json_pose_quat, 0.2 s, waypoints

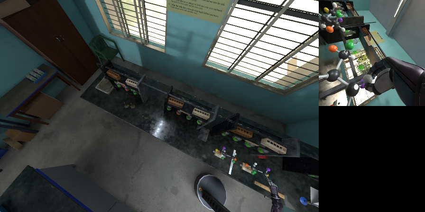R 467 -70 253, 85 14 -51, 33 61 72, 17, tips 12 24 104, 21 55 106, 6 53 105, -9 36 47, -18 35 43. Base. Camera 65 1115 1694, 32 22 -92, 54 -84 -1
{"arm": {"position": [0.467, -0.070, 0.253], "rotation": [0.415, 0.349, 0.796, 0.268], "gripper": 0.017, "thumb": [0.012, 0.024, 0.104], "index": [0.021, 0.055, 0.106], "middle": [0.006, 0.053, 0.105], "ring": [-0.009, 0.036, 0.047], "little": [-0.018, 0.035, 0.043]}, "base": [0.000, 0.000, 0.000]}

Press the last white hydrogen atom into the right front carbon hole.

{"arm": {"position": [0.469, -0.069, 0.252], "rotation": [0.414, 0.349, 0.797, 0.268], "gripper": 0.002, "thumb": [0.014, 0.039, 0.100], "index": [0.019, 0.045, 0.103], "middle": [0.005, 0.048, 0.104]}}
